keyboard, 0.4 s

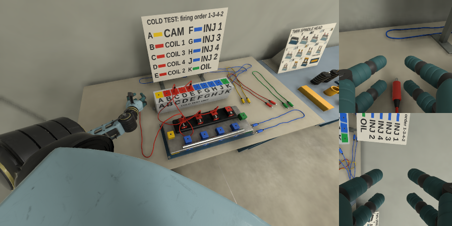R 454 153 228, -33 21 92, -16 -97 17, 30, tips 19 -23 131, 19 23 131, -19 23 131, -19 -23 131. L -184 518 431, -2 36 93, 100 0 2, 22, tips 19 19 131, 19 -19 131, -19 -20 131, -19 19 131. Base. Head 25 58. Camera 1391, 0 85 53, 100 0 0

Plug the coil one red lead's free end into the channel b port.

R> x1 L> d1 f20 s2 x2 thumb 0 -2 0 index 0 3 0 middle 0 3 0 ring 0 -2 0
